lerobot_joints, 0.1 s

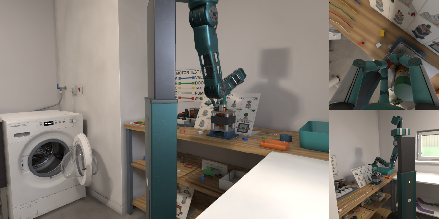R joints -32 14 102 65 -108 110, 295 310 184, -22 27 -94, 60 -72 -35, 13, tips 0 -1 141, 20 11 151, -19 11 151. Torso joints 781. Base. Camera -283 -900 296, 20 97 -10, 98 -20 0
{"j1.pos": -32.5, "j2.pos": 13.7, "j3.pos": 102.2, "j4.pos": 65.4, "j5.pos": -108.2, "j6.pos": 109.6, "grip.pos": 9, "thumb_x.pos": 0.0, "thumb_y.pos": -0.6, "thumb_z.pos": 141.4, "index_x.pos": 19.8, "index_y.pos": 11.4, "index_z.pos": 150.6, "middle_x.pos": -18.7, "middle_y.pos": 10.8, "middle_z.pos": 150.6, "t1.pos": 780.8, "forward.pos": 0.0, "left.pos": 0.0, "turn_left.pos": 0.0}

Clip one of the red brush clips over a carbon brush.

{"j1.pos": -32.4, "j2.pos": 13.8, "j3.pos": 103.3, "j4.pos": 65.9, "j5.pos": -108.7, "j6.pos": 110.8, "grip.pos": 0, "thumb_x.pos": 0.0, "thumb_y.pos": -0.2, "thumb_z.pos": 140.9, "index_x.pos": -9.1, "index_y.pos": -5.2, "index_z.pos": 132.0, "middle_x.pos": 10.1, "middle_y.pos": -5.8, "middle_z.pos": 132.0, "t1.pos": 780.8, "forward.pos": 0.0, "left.pos": 0.0, "turn_left.pos": 0.0}
